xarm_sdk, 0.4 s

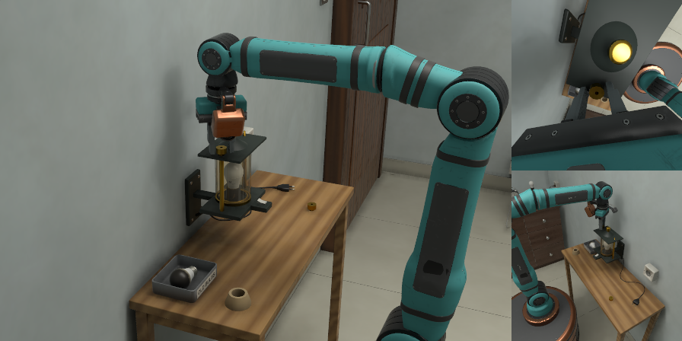R 518 -177 1033, 0 0 -100, -95 -30 0, 34. Camera 335 1326 1662, 6 -91 -41, -100 -7 1
arm.set_servo_cartesian([518.3, -176.5, 1033.1, -179.9, -0.2, -72.3])
arm.set_gripper_position(263)

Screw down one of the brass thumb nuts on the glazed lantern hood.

arm.set_servo_cartesian([518.5, -177.0, 1032.9, -179.9, -0.1, -78.0])
arm.set_gripper_position(29)
